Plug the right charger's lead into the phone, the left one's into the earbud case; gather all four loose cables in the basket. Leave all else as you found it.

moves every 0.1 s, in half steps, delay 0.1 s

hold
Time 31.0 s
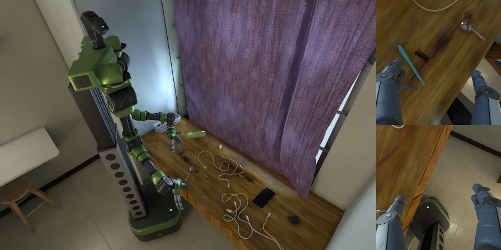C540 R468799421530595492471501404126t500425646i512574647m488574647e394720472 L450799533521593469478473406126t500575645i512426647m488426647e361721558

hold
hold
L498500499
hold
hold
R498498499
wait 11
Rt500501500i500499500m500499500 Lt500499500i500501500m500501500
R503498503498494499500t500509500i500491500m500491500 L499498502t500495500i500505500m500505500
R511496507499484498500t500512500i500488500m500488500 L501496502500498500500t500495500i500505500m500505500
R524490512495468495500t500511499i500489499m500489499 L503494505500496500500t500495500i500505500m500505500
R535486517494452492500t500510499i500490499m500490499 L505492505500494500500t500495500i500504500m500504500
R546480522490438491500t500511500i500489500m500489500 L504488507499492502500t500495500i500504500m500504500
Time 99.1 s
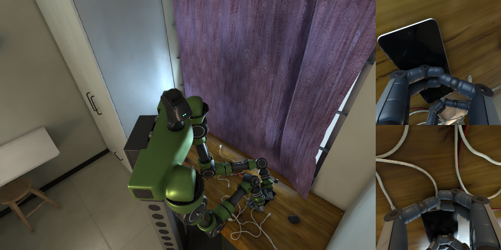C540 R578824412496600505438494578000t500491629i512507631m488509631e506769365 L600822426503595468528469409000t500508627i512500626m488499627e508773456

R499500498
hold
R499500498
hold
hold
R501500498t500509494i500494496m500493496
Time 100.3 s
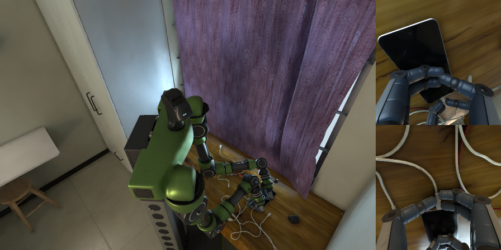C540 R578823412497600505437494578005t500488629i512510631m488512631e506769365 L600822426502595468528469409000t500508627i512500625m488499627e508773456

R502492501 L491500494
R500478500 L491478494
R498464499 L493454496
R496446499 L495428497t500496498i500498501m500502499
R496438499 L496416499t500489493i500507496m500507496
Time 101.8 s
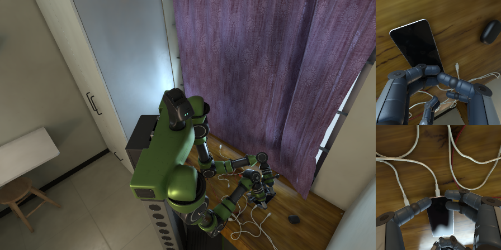C540 R578812412496600505437494578023t500479629i512519631m488520631e506769365 L599808425501594465529467410000t500507627i512494631m488496630e508773456

Lt500487490i500511493m500510493
Lt500485488i500513491m500513492
Lt500491493i500508495m500508495
Lt500496498i500504498m500504498
Lt500500501i500501500m500501500
R501500496t500501499i500499499m500498499 L505498497503500497500t500504503i500497502m500497502
R506498493t500504498i500497499m500497498 L512496493506502491500t500505503i500497502m500497502
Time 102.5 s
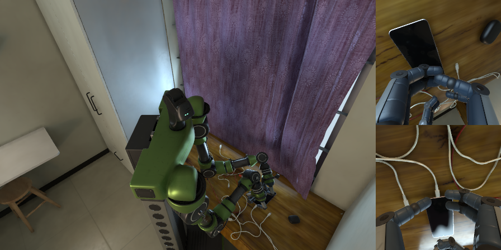C540 R578813412496600505437494578023t500479629i512519631m488520631e506769365 L599808425501594466529467410000t500502625i512498629m488498629e508773456

R514496487t500501500i500499500m500499500 L531490485513504483500i500497501
R524494481t500503499i500498499m500498499 L552486476522506471500
R534496474t500499501i500501501m500501501 L572482469529510462500i500499500
R544496466500502500500 L586482463531512454500t500494496i500506497m500505497
R550500461 L593486462524512455500t500487490i500511493m500510493
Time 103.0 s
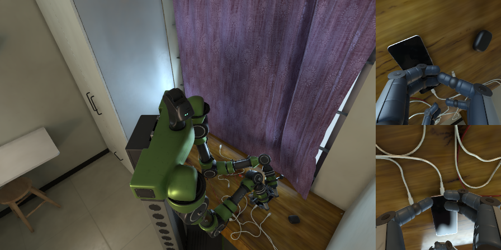C540 R581812410496600505437494578018t500482628i512518630m488517630e508769365 L607807422513596475522473406000t500507627i512494630m488496630e510773455

R554504459 L590496464515514458500t500485488i500513491m500512491
R550510459 L585504469503514466500t500491494i500508495m500508495
R545514464 L577510473493516471500t500496498i500504498m500504498
R534516472 L570512477488514474500t500500501i500500501m500501500
R524518481 L559512480487512478500t500503503i500497502m500498502
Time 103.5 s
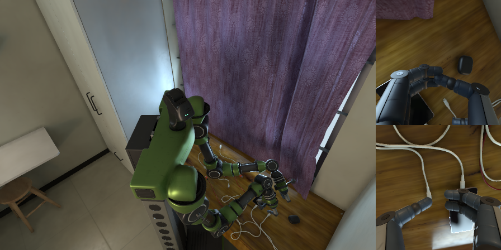C540 R592813402496600505438494578020t500481629i512518631m488518631e513767364 L626806415537591482505478403000t500502624i512499628m488499628e519771452

R516516488 L545510485490510483500t500505503i500497502m500497502
R508512492 L532506488493508488500
R503506495 L519504492
R501504496 Lt500501501
Lt500493496i500505497m500505497
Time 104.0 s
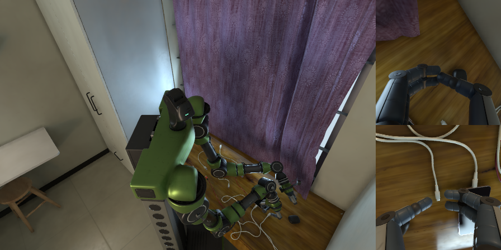C540 R596817399496600505438494578020t500481629i512518631m488518631e514767364 L636808412545585473496472404000t500507627i512495630m488495631e525769452

Lt500487491i500510493m500510493
Lt500485488i500512491m500512491
Lt500491493i500508495m500508495
Lt500496498i500504498m500504498
R497504497 Lt500500501i500501500m500501500
R497510497 Lt500504503i500498502m500498502
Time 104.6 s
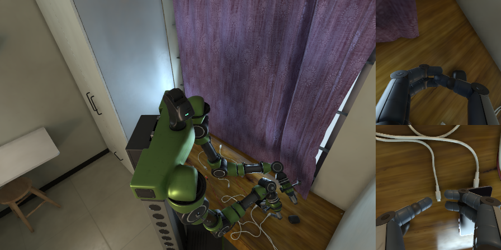C540 R596817399496600505438494578020t500481629i512518631m488518631e514767364 L636808412546585473495471404000t500502624i512498628m488498629e525769452

R495522495500498500500 Lt500505503i500497502m500497502
R495528495
R495530495
R495526497500498500500
R496518499 Lt500494496i500505497m500505497
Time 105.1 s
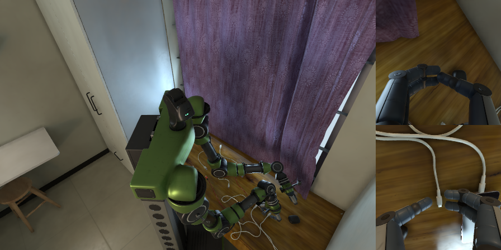C540 R595822398496600505437494578020t500481629i512518631m488518631e513767363 L636808412546585473495471404000t500506627i512495631m488495631e525769452

R498510499 Lt500487491i500510493m500510493
R498506499 Lt500485488i500513491m500513491
Lt500490493i500508495m500508495
Lt500496498i500504498m500504498
Lt500500501i500501500m500501500
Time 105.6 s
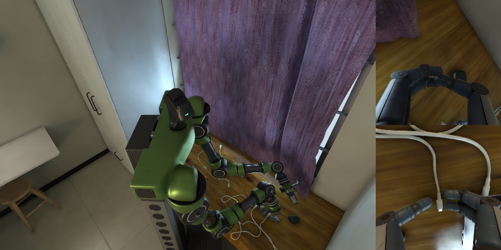C540 R595824398496600505437494577020t500481629i512518631m488518631e513768363 L636808412546585473495471404000t500502625i512498629m488498629e525769452

R498498499 Lt500503502i500498501m500498501
Lt500505502i500497501m500497501
hold
Li500498501
R498496499 Lt500501501
Lt500494497i500505497m500505497
Lt500487491i500511493m500510493
Lt500485488i500513491m500513491
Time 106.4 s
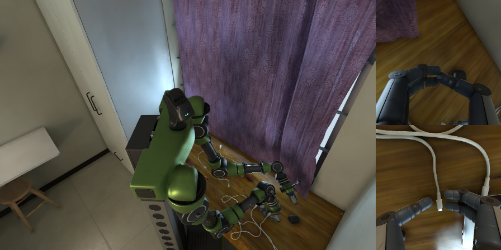C540 R595824398496600505437494577020t500481629i512518631m488518631e513768363 L636808412546585473495471404000t500504626i512496629m488496629e525769452

Lt500491493i500508495m500508495
Lt500496498i500504498m500504498
Lt500500501i500501500m500501500
Rt500505500i500495500m500495500 Lt500503503i500498502m500498502
Lt500505503i500497502m500497502
Rt500505500i500495500m500495500
Rt500505501i500495500m500495500
Rt500505500i500495500m500495500 Lt500501501i500499500
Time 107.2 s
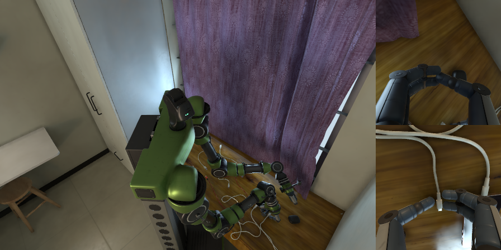C540 R595824398496600505437494577011t500485629i512514631m488514631e513768363 L636808412546585473495471404000t500505627i512495631m488495630e525769452

Rt500505500i500495500m500495500 Lt500494496i500505497m500505497
Rt500505500i500495500m500495500 Lt500487491i500510493m500510493
Rt500505500i500495500m500495500 Lt500485488i500513491m500513491
R498500499t500503498i500498499m500497498 Lt500491493i500508495m500508495
R498502499t500509493i500495496m500492495 Lt500496498i500504498m500504498
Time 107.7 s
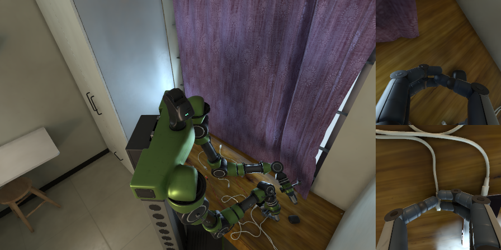C540 R595823398496600505437494577000t500491631i512507631m488509632e513768363 L636808412546585473495471404000t500501624i512498628m488498628e525769452

Rt500514487i500491493m500488491 Lt500500501i500501500m500501500
Rt500515487i500491493m500486491 Lt500504503i500498502m500498502
R498500499t500515489i500493496m500484490 Lt500505503i500497502m500497502
Rt500512493m500482489 Lt500504502
Rt500509495m500480486 Li500498500
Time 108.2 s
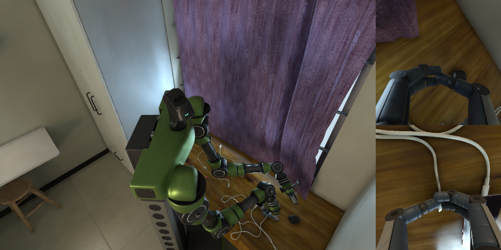C540 R595824398496600505437494577000t500496625i512501626m488512633e513768363 L636808412546585473495471404000t500504626i512496630m488496630e525769452

Rt500508497i500495498 Lm500499500
Lt500494496i500505497m500505497
Rm500479484 Lt500487491i500511493m500510493
R498498499 Lt500485488i500513491m500513491
Li500511493m500511493
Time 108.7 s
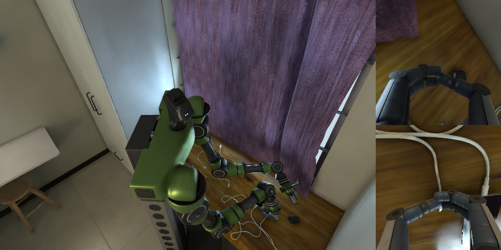C540 R595823398496600505437494577000t500496626i512501626m488512634e513768363 L636808412546585473495471404000t500503625i512497629m488497629e525769452

R498500499t500509496m500478483 Lt500490492i500509494m500509494
Lt500491492
R498498499
Li500508495m500508495
Ri500494497m500478482 Li500507495
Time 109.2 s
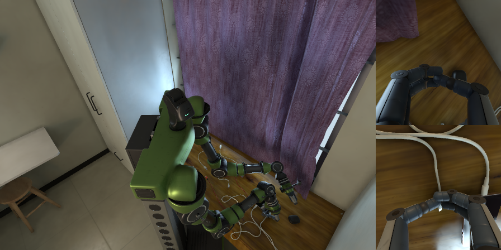C540 R595823398496600505437494577000t500495627i512501627m488512634e513768363 L636808412546585473495471404000t500501624i512499628m488499628e525769452

Lt500492492m500507495
Rt500509495i500495497m500479485
Rt500504498i500498499m500489493 Lt500495495i500504497m500504497
Rt500499499i500502500m500501500 Lt500499498i500501500m500501500
Rt500497499i500503500m500502500 Lt500502501i500498502m500498502
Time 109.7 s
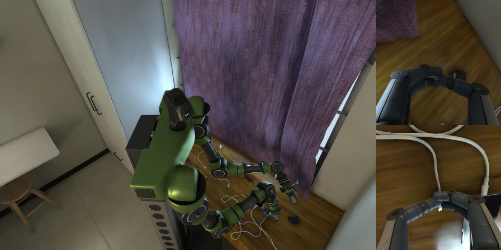C540 R595823398496600505437494577000t500495628i512500627m488512634e513768363 L636808412546585473495471404000t500501623i512499627m488499627e525769452

Rt500496499i500504500m500504500 Lt500505503i500495503m500495503
Rt500492500i500510501m500507499 Lt500506503i500495503m500495503
Rt500488502i500515503m500507498 Lm500496502
Ri500513503m500504498 Lt500498499i500501499m500501499
Lt500489494i500508495m500508495
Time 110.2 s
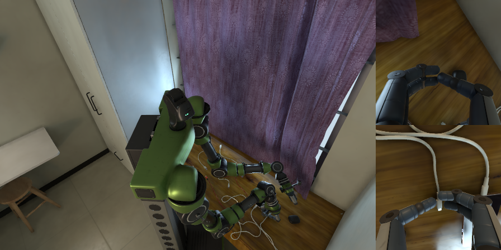C540 R595823398496600505437494577011t500486628i512510629m488518633e513768363 L636808412546585473495471404000t500508626i512493631m488493631e525769452

Ri500504501m500500499 Lt500484489i500514491m500514491
hold
Lt500493495i500507496m500507496
Lt500497499i500503499m500503499
Lt500501501i500500501m500500501
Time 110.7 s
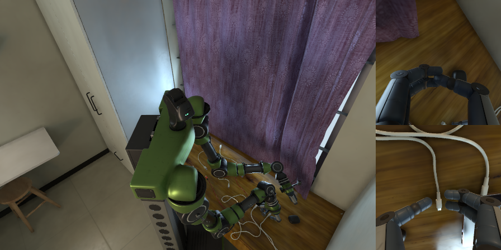C540 R595823398496600505437494577021t500480629i512519630m488519631e513768363 L636808412546585473495471404000t500501623i512498628m488498628e525769452

Lt500504503i500497502m500497502
Rt500500501 Lt500505503i500496502m500496502
hold
hold
Lt500497498i500503498m500503498
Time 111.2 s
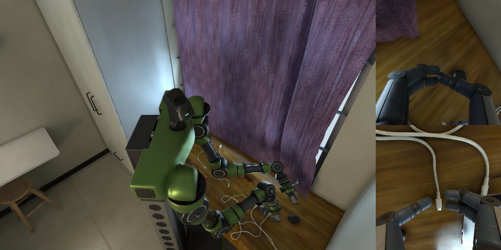C540 R595823398496600505437494577021t500480630i512519630m488519631e513768363 L636808412546585473495471404000t500507627i512494631m488494631e525769452

R498500499 Lt500490493i500509495m500509495
R498504499 Lt500484488i500513491m500513491
R498508499 Lt500488492i500510494m500510494
R498510499 Lt500494497i500505497m500505497
R498508499 Lt500498499i500502499m500502499
R498498499 Lt500502502i500499501m500499501
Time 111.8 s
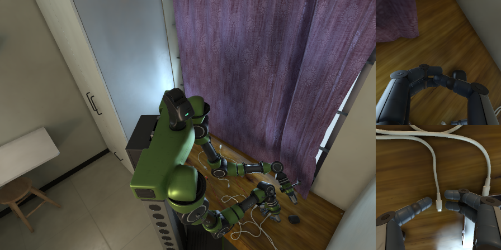C540 R595824398496600505437494577021t500481629i512519630m488519631e513768363 L636808412546585473495471404000t500501624i512498628m488498628e525769452

Lt500505503i500497502m500497502
hold
hold
hold
hold
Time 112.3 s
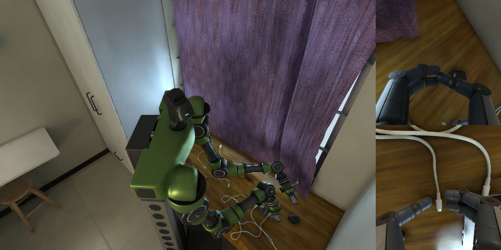C540 R595824398496600505437494577021t500480630i512519630m488519631e513768363 L636808412546585473495471404000t500506627i512495631m488495631e525769452

Rt500505500i500495500m500494500 Lt500495497i500504497m500504497
Lt500488491i500510493m500510493
Rt500505500i500495500m500494500 Lt500486489i500512492m500512492
Rt500505500i500495500m500494500 Lt500492494i500508495m500508495
Rt500505500i500495500m500494500 Lt500497498i500503498m500503498
Rt500505500i500495500m500494499 Lt500501501i500500501m500500501
